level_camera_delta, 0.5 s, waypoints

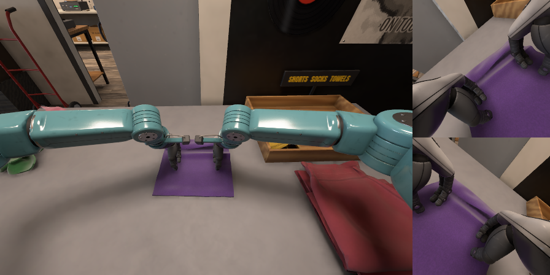R 37 441 347, -10 97 -24, 0 24 97, 22, tips 15 28 124, 21 65 125, 4 65 124. L -103 441 347, 10 97 -24, 1 -24 -97, 23, tips 15 -27 124, 21 -65 125, 4 -66 124. Base. Head 0 43. Camera 1282, 0 68 73, 100 0 0

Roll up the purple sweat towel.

R501500491500500500502t500500500i501502501m499502502 L500500491500500500501t500500500i500499501m499498502
